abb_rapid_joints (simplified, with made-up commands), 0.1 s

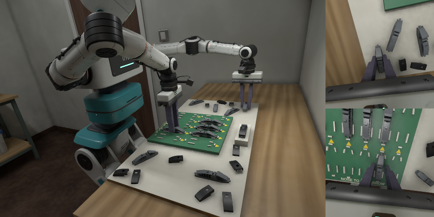R joints 112 16 -116 113 -76 64 91, 357 -36 49, 0 0 -100, -4 -100 0, 34. L joints 92 29 -103 51 99 -82 -73, 616 286 35, 0 0 -100, -100 7 0, 22. Torso joints 302. Base. Camera 667 -684 426, -44 82 -37, 89 43 -12
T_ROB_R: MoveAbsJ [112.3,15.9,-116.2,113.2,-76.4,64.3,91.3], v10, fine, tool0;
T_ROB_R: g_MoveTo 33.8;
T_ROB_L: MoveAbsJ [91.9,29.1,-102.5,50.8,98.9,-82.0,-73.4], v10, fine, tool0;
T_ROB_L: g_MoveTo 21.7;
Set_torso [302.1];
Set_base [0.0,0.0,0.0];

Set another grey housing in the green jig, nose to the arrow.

T_ROB_R: MoveAbsJ [114.3,17.0,-114.1,113.5,-73.7,66.6,90.2], v150, fine, tool0;
T_ROB_L: MoveAbsJ [94.0,29.6,-101.6,51.7,99.0,-84.6,-73.0], v150, fine, tool0;
T_ROB_L: g_MoveTo 0.0;
